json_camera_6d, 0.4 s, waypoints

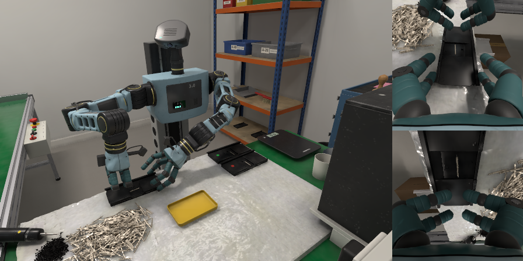R -242 180 712, -6 93 37, 49 35 -80, 14, tips 19 -15 109, 19 15 109, -19 15 109, -19 -15 109. L -148 156 764, -75 65 -14, -50 -41 77, 72, tips 19 44 131, 19 -44 131, -19 -46 131, -19 45 131. Camera 493, -4 -90 -43
{"right": {"position": [-0.242, 0.180, 0.712], "rotation": [0.871, -0.135, 0.472, 0.488, 0.351, -0.799], "gripper": 0.014, "thumb": [0.019, -0.015, 0.109], "index": [0.019, 0.015, 0.109], "middle": [-0.019, 0.015, 0.109], "ring": [-0.019, -0.015, 0.109]}, "left": {"position": [-0.148, 0.156, 0.764], "rotation": [-0.438, -0.643, -0.628, -0.497, -0.409, 0.765], "gripper": 0.072, "thumb": [0.019, 0.044, 0.131], "index": [0.019, -0.044, 0.131], "middle": [-0.019, -0.046, 0.131], "ring": [-0.019, 0.045, 0.131]}}

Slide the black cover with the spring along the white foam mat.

{"right": {"position": [-0.249, 0.167, 0.699], "rotation": [0.949, -0.170, 0.265, 0.310, 0.363, -0.879], "gripper": 0.052, "thumb": [0.019, -0.037, 0.119], "index": [0.019, 0.037, 0.119], "middle": [-0.019, 0.037, 0.119], "ring": [-0.019, -0.037, 0.119]}, "left": {"position": [-0.116, 0.145, 0.778], "rotation": [-0.434, -0.642, -0.632, -0.505, -0.408, 0.761], "gripper": 0.072, "thumb": [0.019, 0.044, 0.131], "index": [0.019, -0.045, 0.131], "middle": [-0.019, -0.035, 0.131], "ring": [-0.019, 0.033, 0.130]}}
